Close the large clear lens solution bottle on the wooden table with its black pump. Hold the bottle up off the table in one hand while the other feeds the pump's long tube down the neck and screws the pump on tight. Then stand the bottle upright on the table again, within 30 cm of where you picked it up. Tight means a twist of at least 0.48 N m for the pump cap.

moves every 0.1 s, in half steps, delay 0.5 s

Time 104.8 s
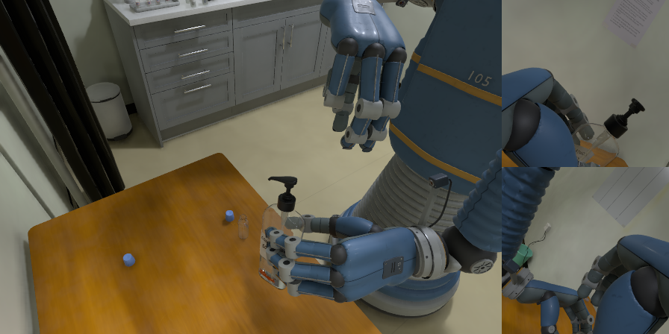C544 R546573355487593466506467406070t526527698i542622700m511623700r481565606e533503515 L514618330422532554562527573039t527460698i537395699m507396699r478398693e617513340

L420526572515508492500t499477494
L440536559511506493500
L458542541509502495500
L476544525
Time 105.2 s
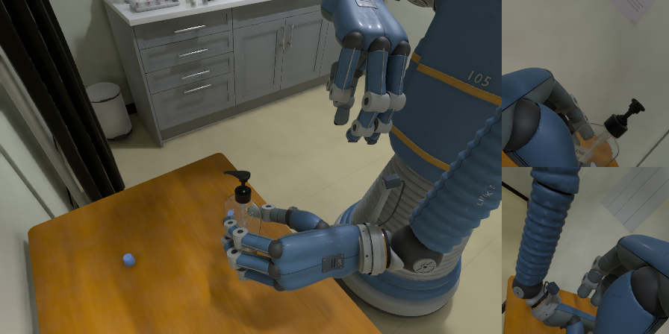C544 R547573357488594467509468406070t526527698i542622700m511623700r481565607e534502516 L495622341429529565570515570039t527460698i537395699m507396699r478398693e615519339

L490540513502498498500
L499530506
L504520503
hold
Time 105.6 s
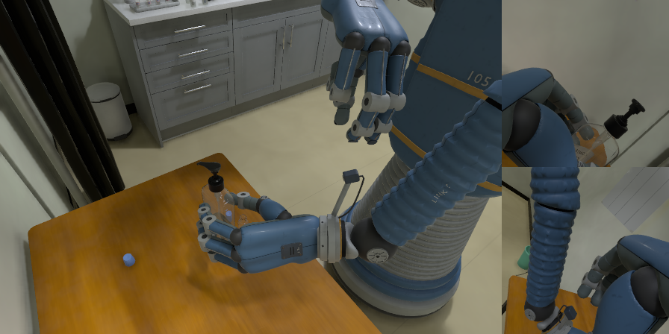C544 R547573357488594468509468406070t526527698i542622700m511623700r481565607e534502516 L484627351434527571574506567039t526460698i537395699m507396699r478398693e612528341

hold
hold
hold
hold
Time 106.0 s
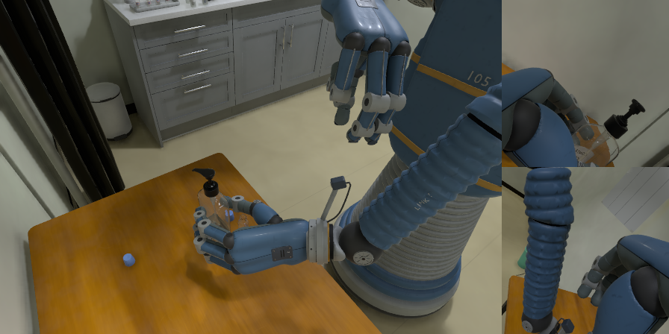C544 R547573357488594468509469406070t526527698i542622700m511623700r481565607e534502516 L482633353434526571574505567039t526460698i537395699m507396699r478398693e611534341

hold
hold
hold
R504496499 L504494497
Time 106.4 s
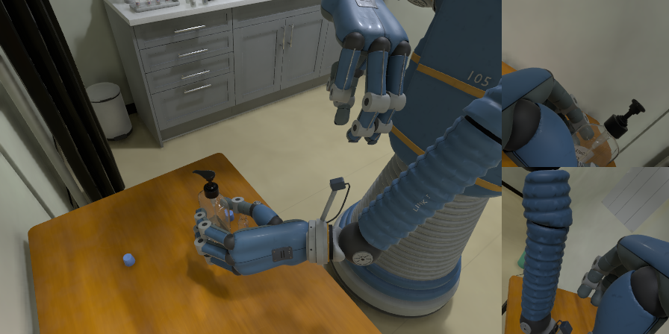C544 R547573357488594468509468406070t526527698i542622700m511623700r481565607e534502516 L482633353434527570574505567039t526460698i537395699m507396699r478398693e611534341

R503496496 L507494495
hold
hold
hold
